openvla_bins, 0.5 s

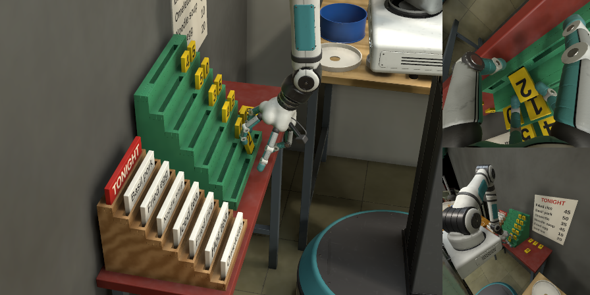R 100 -17 1974, -45 65 62, -85 -52 -7, 66, tips 0 -39 146, 98 -31 141, 27 32 146, -26 33 146, -97 -32 140. Base. Camera 1191, -1 -82 -58

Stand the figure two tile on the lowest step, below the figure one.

138 137 131 128 128 128 103 128 128 128 128 128 128 128 128 128 128 128 128 128 128 128 128 128 128
